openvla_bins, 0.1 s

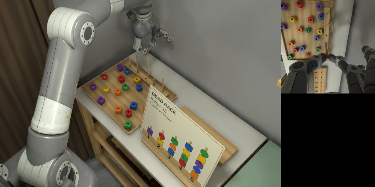R 32 -195 1297, 11 59 80, 75 -58 33, 2, tips 0 -16 175, 30 98 175, 0 10 178, -30 100 174. Base. Camera 1116, -5 -64 -77

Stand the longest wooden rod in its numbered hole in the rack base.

139 140 113 128 128 128 0 128 128 128 128 128 128 128 128 128 128 124 129 128 128 128
